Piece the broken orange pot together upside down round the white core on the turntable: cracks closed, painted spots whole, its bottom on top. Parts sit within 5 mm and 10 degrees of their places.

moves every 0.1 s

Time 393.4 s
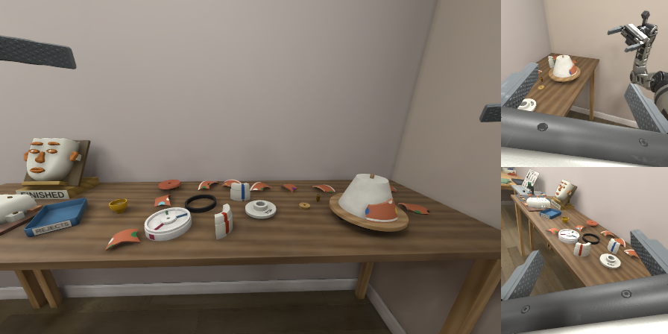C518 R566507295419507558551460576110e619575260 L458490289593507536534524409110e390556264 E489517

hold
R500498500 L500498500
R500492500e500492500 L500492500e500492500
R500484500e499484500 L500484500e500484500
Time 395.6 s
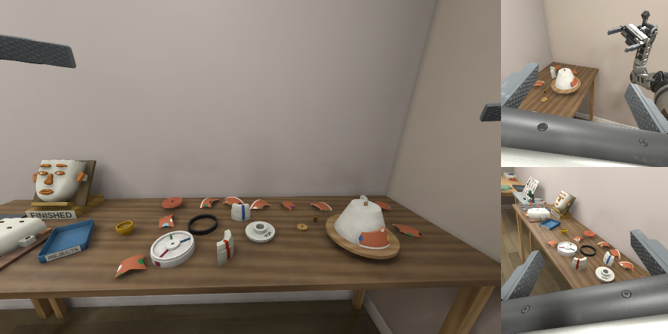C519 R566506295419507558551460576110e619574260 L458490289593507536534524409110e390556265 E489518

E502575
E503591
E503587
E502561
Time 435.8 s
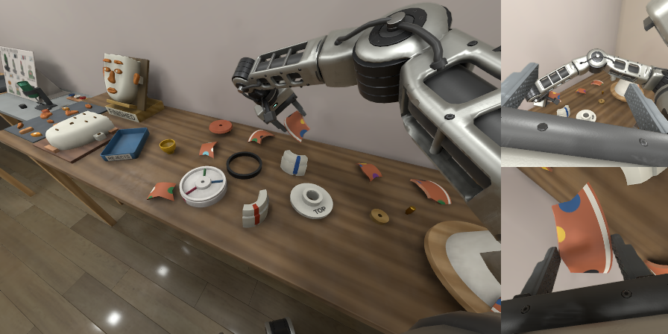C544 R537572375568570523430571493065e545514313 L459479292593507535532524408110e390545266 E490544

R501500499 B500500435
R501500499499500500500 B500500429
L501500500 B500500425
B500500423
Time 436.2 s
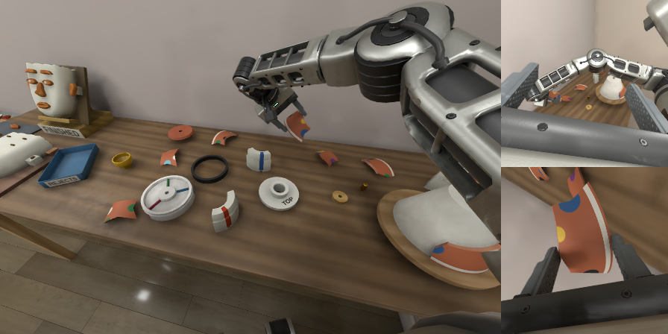C544 R537572375568570522430571492065e545513314 L459479292593507535532524408110e389545265 E490544

R500500500 B500500424
B500500427
B500500432
B500500439
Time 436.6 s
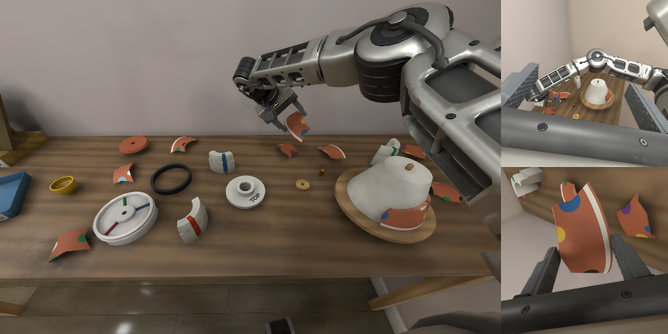C544 R537572375568570522430571492065e545513313 L459479292593507535532524408110e389545266 E490544

B500500448
L499500500 B500500458
R498500500 B500500470
B500500482
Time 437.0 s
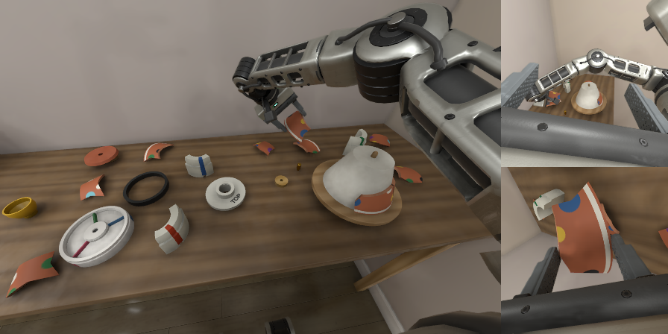C544 R537572375568570522430571492065e547514313 L459479292593507535532524408110e390545268 E490544

R498499500 B498500493
L499500499 B491500500
R499499499 B478500501
B464500500
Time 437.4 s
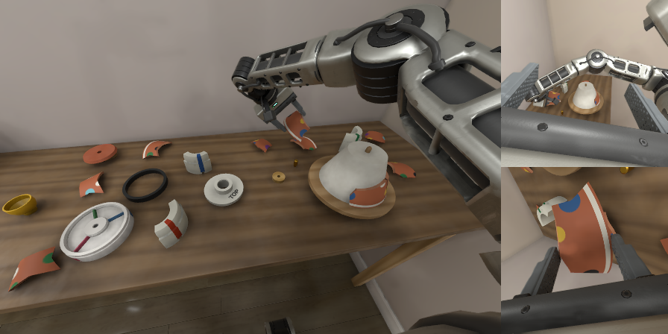C545 R536572375568570522430571492065e547514314 L459479292593507535532523408110e390545270 E490544

B452500500
B444500500
B439500500
B439500500
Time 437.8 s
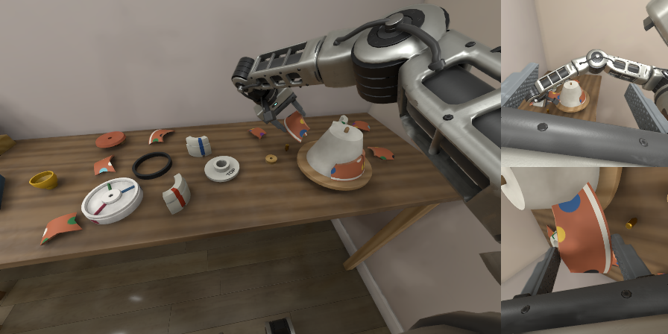C544 R536572375568570522430571492065e546514316 L459479292593507535532524408110e390545272 E490544

B442500500
B448500500
B457500500
B470500500
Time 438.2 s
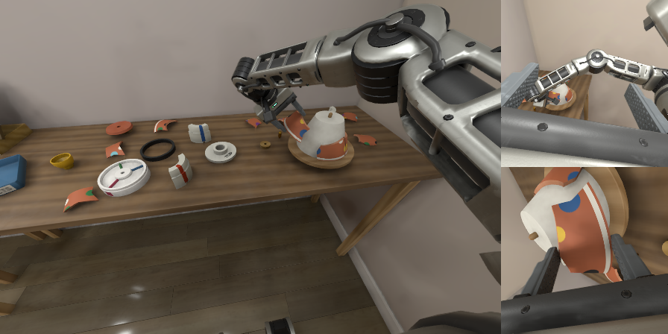C544 R536572375568570522430571492065e546514315 L459479292593507535533524408110e390545271 E490544

B484500500
hold
hold
L499500501
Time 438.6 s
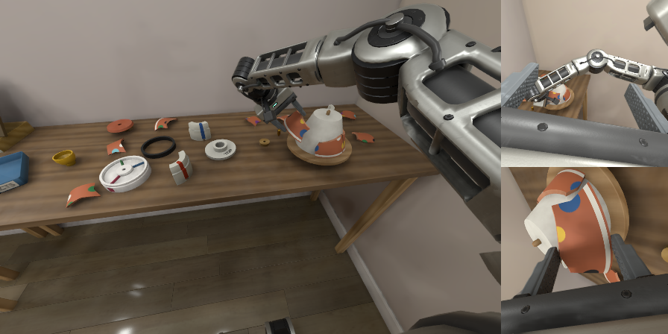C545 R536572375568570522430571492065e547514312 L459479292593507535533524408110e390545268 E490544

hold
hold
hold
hold
R500503499500499498500
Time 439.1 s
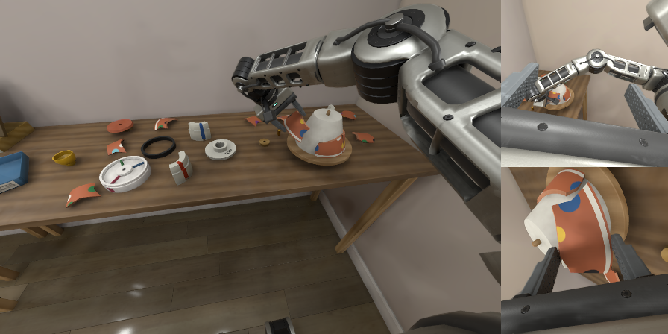C544 R536572375568570522430571492065e547514312 L459479292593507535532524408110e390545268 E490544

R500505499500498496500
R499506499500498495500
R499505499500499494500
R498506498500498492500
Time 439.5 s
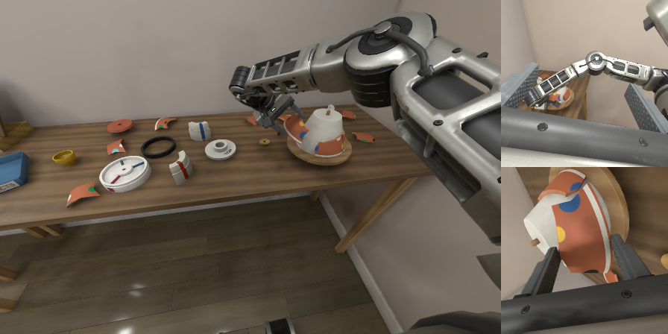C544 R536574375572565524435576490065e544516313 L459479292593507535532524408110e390545268 E490544

R497509497500496490500
R497514497500495488500
R500518497500495486500
R503521499500496487500e491524500
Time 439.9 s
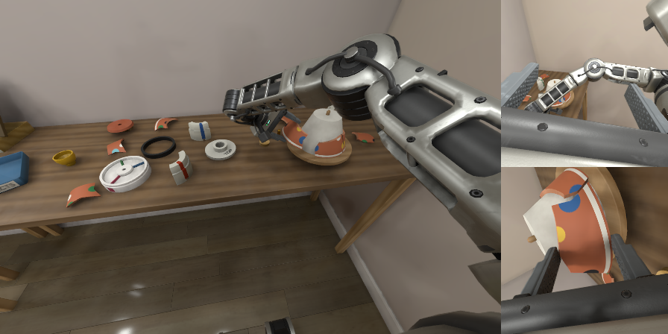C544 R535579373580554528448584487065e539521312 L459479292593507535532524408110e390545268 E490544

R504520500500497490500e494525501
R504513500500498495500
R501503500500499498500
hold
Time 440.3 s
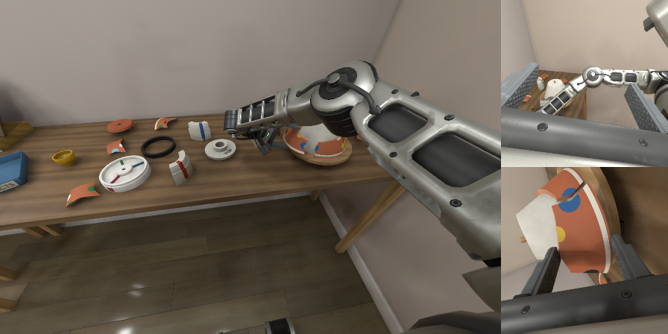C544 R537585373584544531459590485065e537528313 L459479292593507535532524408110e390545268 E490544

R500500500
hold
hold
hold
R500500501
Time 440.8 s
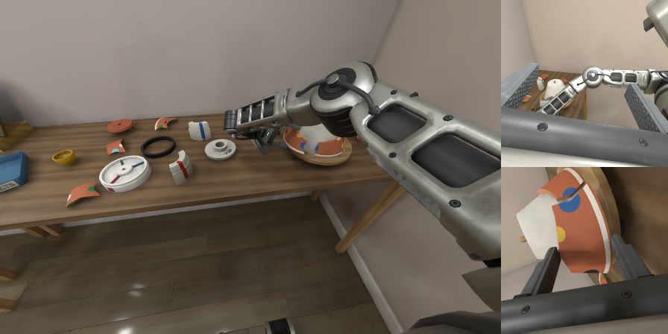C544 R537585373584544531459590485065e537528313 L459479292593507535532524408110e390545268 E490544

hold
R500500500
hold
hold
R507504500
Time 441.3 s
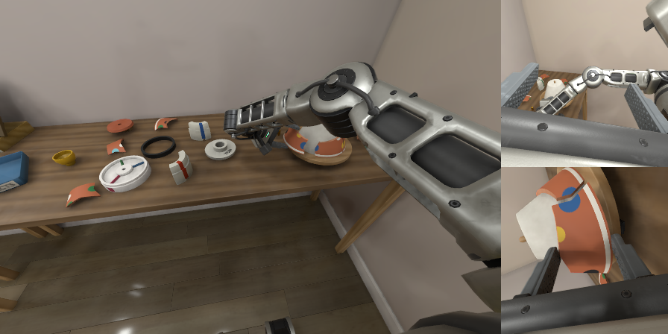C544 R537586374584544531459590485065e537528313 L459479292593507535532524408110e390545268 E490544

R512508501500501500500
R513509502e511509503
R508508503e508509502
R505506502e503507501
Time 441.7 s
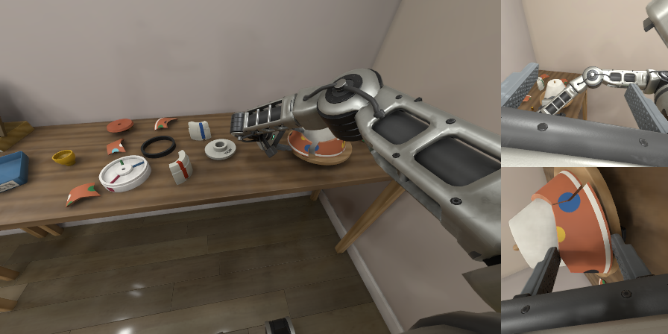C545 R542589374585544530459590485065e541531313 L459479292593507535532524408110e390545268 E490544

R502503501e502503500
hold
hold
hold
hold
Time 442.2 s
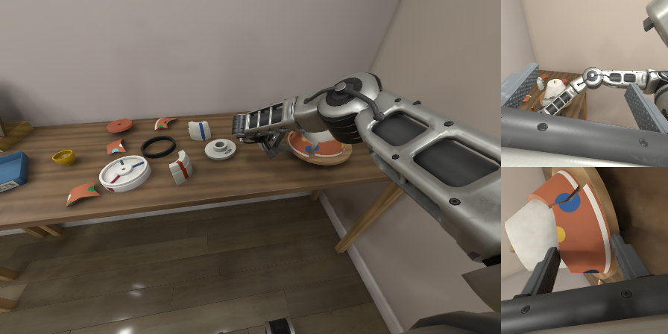C544 R542590375585544530459590485065e541532314 L459479292593507535532524408110e390545269 E490544

hold
R499500500
hold
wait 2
R500500500500500500510
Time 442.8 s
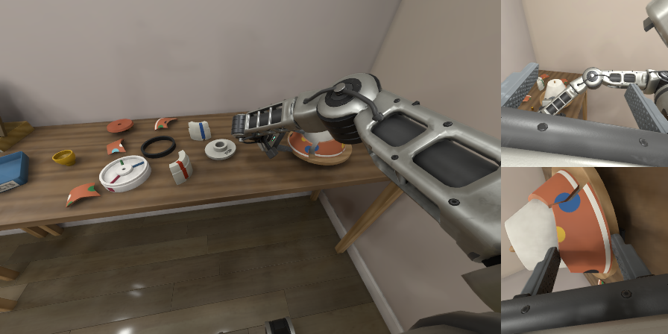C544 R542590375585544530459590485065e541532314 L459479292593507535532524408110e390545269 E490544

R500500500500500500508
hold
hold
R498499499
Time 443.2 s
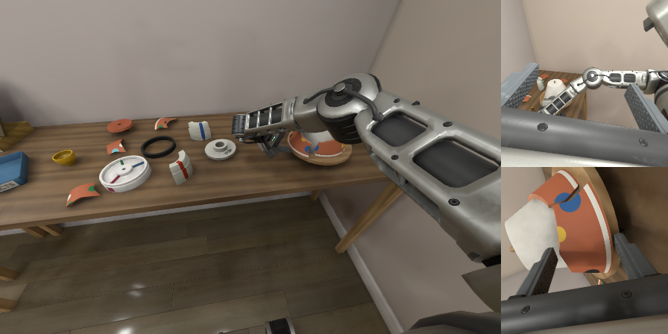C544 R542590375585544530459590485073e541532314 L459479292593507535532524408110e390545269 E490544

R494497498
R493494497500499498500
R495492496502497494500
R497491496503496492500
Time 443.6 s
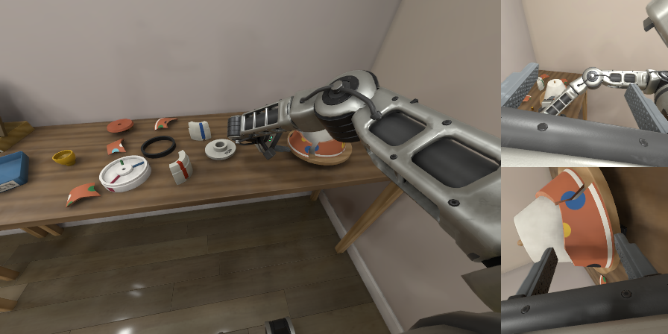C544 R540587373586538534464592486073e540531313 L459479292593507535532524408110e390545269 E490544

R498491496504495492500
R502493498503496494500
R511496503
R516498507
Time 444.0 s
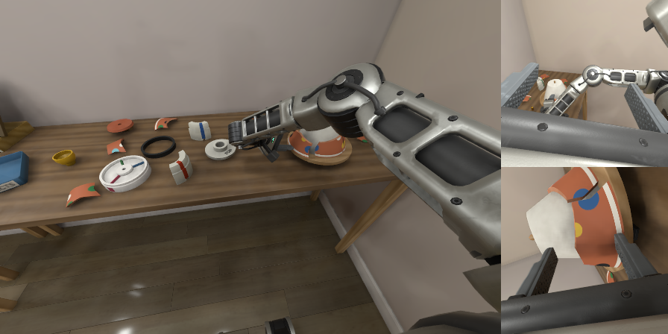C544 R542585373587531539471595487073e541529313 L459479292593507535532524408110e390545269 E490544

R516499507
R513499506
R511500505
R509500504e508503502
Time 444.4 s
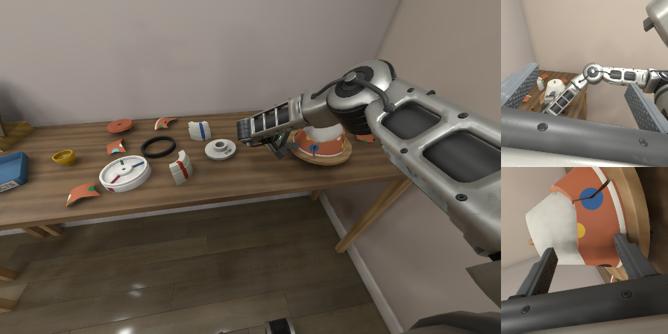C544 R547584376587531539471595487073e544528314 L459479292593507535532524408110e390545269 E490544

R506500502e508505502
R503501501e506505501
hold
R497500499
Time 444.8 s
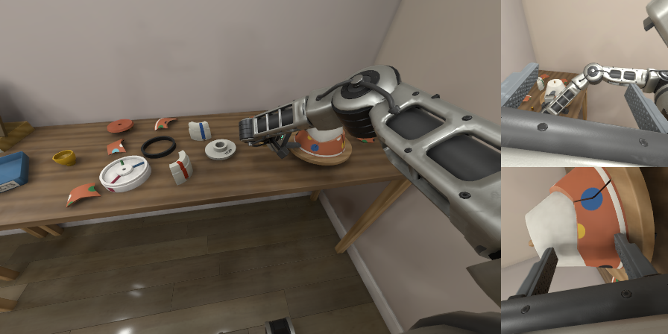C544 R548585376587531539471595487073e547529315 L459479292593507535532524408110e390545269 E490544

R490498496
R482493492
R477485490
R480484491
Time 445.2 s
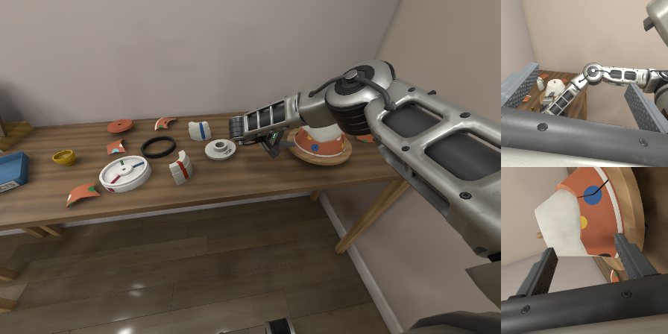C544 R542581373587531538471595487073e543528314 L459479292593507535532524408110e390545268 E490544

R490491496
hold
hold
hold
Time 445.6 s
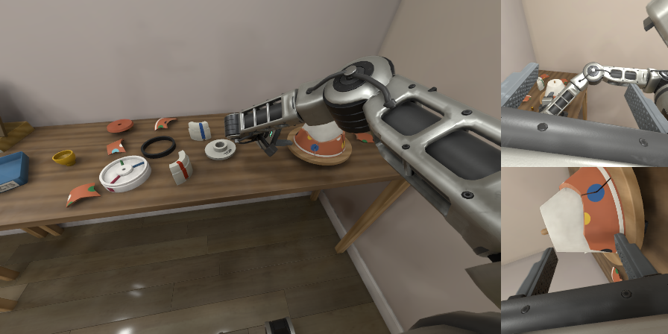C544 R539579372587531538471595487073e542526314 L459479292593507535532524408110e390545268 E490544

R500497500500501504513
R500494500501502509500
R501491501501503512500
R502491500501503514500
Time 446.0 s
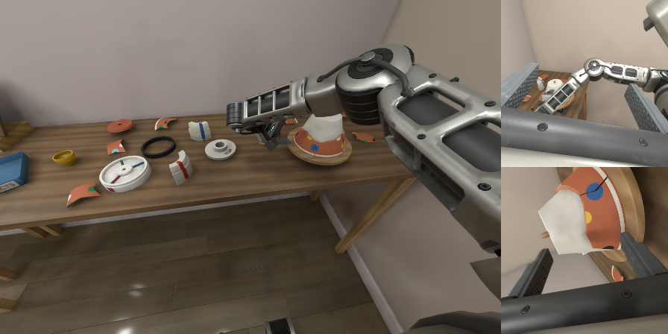C544 R539576372583543536458590489086e546523314 L459479292593507535532524408110e390545268 E490544

R503492501501503515500
R505494501501503515500
R507495500501503514500
R507496500501503514500
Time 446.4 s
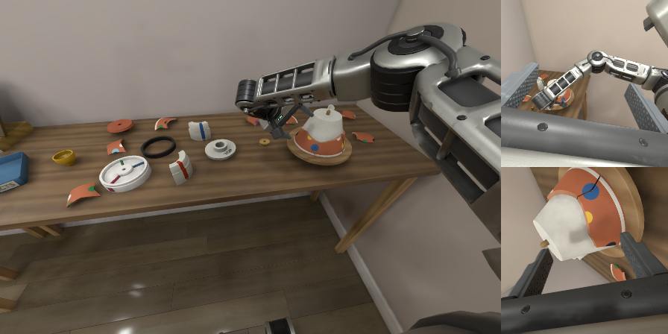C544 R542574372573559533439579493086e555518314 L459479292593507535532524408110e390545268 E490544

R507497500500503512500
R506499500502505511500
R504500501514515512500
R502500501527526514500
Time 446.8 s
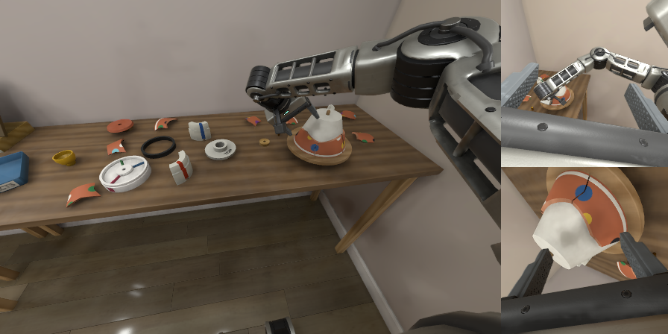C544 R544573373566568531426566515086e562516313 L459479292593507535532524408110e390545268 E490544

R500501500532532515500
R500500500533534515500
R500500500533534515500
R500500500533533516500
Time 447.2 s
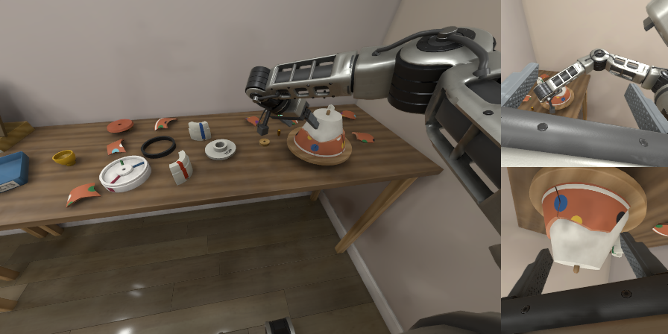C544 R544573373567567531438527574086e563518314 L459479292593507535532524408110e390545268 E490544

R500500500533533516500
R500500500533534516500
R500501500533534515500
R501500500534533515500
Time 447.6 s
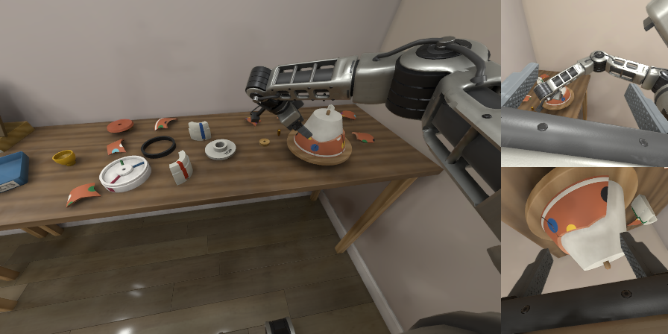C544 R544573373567567531483473595086e564521314 L459479292593507535532524408110e390545268 E490544

R500500500534533516500
R500500500533533516500
R500500500533534516500
R500500500533534516500e500500500
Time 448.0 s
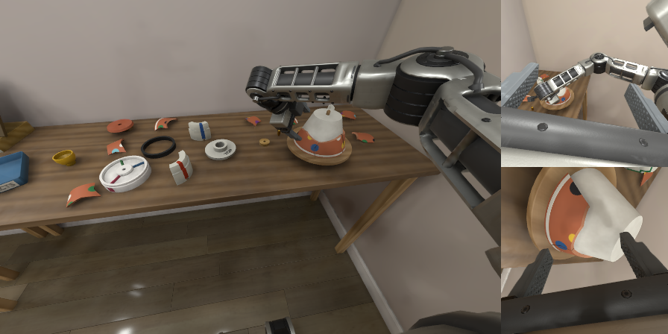C544 R544573373566568531537434565086e565524314 L459479292593507535532524408110e390545268 E490544

R500500500533533515500
R500499500533533515500
R500501499533533516500e500498500
R500500500533534516500
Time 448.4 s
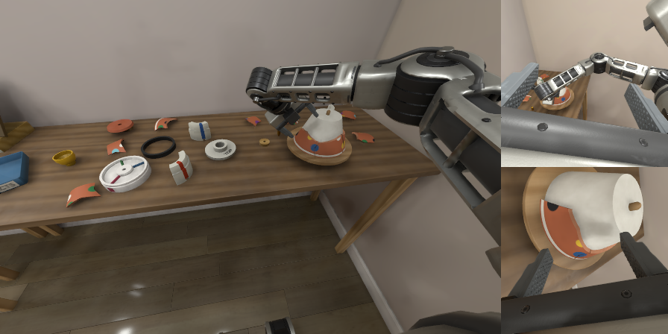C544 R544573373567568532571429502086e565523314 L459479292593507535532524408110e390545268 E490544

R499499500533534516500
R500501500531531514500e499499500
R501500500520519509500
R500499500507507503500
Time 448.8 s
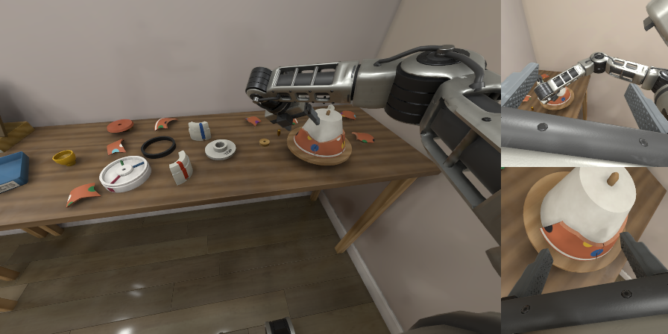C544 R544573373567567532573450453086e565523314 L459479292593507535532524408110e390545268 E490544

hold
hold
R500500500500500500500
B502500505
B505500513
